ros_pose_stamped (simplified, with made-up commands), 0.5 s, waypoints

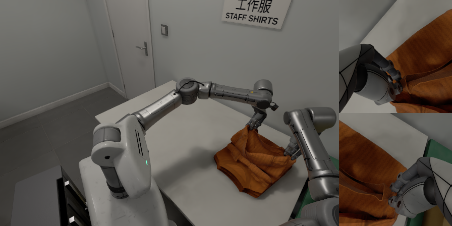R 744 -135 165, -46 1 -89, 89 0 -46, 0, tips 19 50 131, 27 63 136, 7 60 136, -11 53 132. L 753 61 164, -45 1 -89, -89 0 46, 0, tips 19 -51 131, 26 -63 137, 5 -59 135, -11 -53 131. Base. Camera 52 -257 792, 40 67 -63, 85 -53 -2
right_pose: {position: {x: 0.7442, y: -0.1355, z: 0.1648}, orientation: {x: -0.689, y: -0.685, z: 0.165, w: 0.168}}
right_gripper: {position: 0.0000}
right_thumb: {thumb_x: 0.0187, thumb_y: 0.0503, thumb_z: 0.1314}
right_index: {index_x: 0.0270, index_y: 0.0629, index_z: 0.1361}
right_middle: {middle_x: 0.0071, middle_y: 0.0604, middle_z: 0.1359}
right_ring: {ring_x: -0.0114, ring_y: 0.0534, ring_z: 0.1316}
left_pose: {position: {x: 0.7528, y: 0.0608, z: 0.1639}, orientation: {x: 0.685, y: -0.690, z: -0.168, w: 0.163}}
left_gripper: {position: 0.0000}
left_thumb: {thumb_x: 0.0188, thumb_y: -0.0508, thumb_z: 0.1311}
left_index: {index_x: 0.0262, index_y: -0.0629, index_z: 0.1366}
left_middle: {middle_x: 0.0049, middle_y: -0.0593, middle_z: 0.1352}
left_ring: {ring_x: -0.0110, ring_y: -0.0531, ring_z: 0.1314}
base: {forward: 0.0000, left: 0.0000, turn_left: 0.000}

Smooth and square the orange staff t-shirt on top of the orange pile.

right_pose: {position: {x: 0.7494, y: -0.1353, z: 0.1606}, orientation: {x: -0.690, y: -0.685, z: 0.163, w: 0.165}}
right_thumb: {thumb_x: 0.0218, thumb_y: 0.0792, thumb_z: 0.1151}
right_index: {index_x: 0.0212, index_y: 0.0385, index_z: 0.1248}
right_middle: {middle_x: 0.0062, middle_y: 0.0464, middle_z: 0.1295}
right_ring: {ring_x: -0.0114, ring_y: 0.0543, ring_z: 0.1316}
left_pose: {position: {x: 0.7565, y: 0.0611, z: 0.1596}, orientation: {x: 0.687, y: -0.690, z: -0.164, w: 0.159}}
left_thumb: {thumb_x: 0.0219, thumb_y: -0.0792, thumb_z: 0.1147}
left_index: {index_x: 0.0207, index_y: -0.0372, index_z: 0.1248}
left_middle: {middle_x: 0.0061, middle_y: -0.0477, middle_z: 0.1294}
left_ring: {ring_x: -0.0110, ring_y: -0.0530, ring_z: 0.1314}
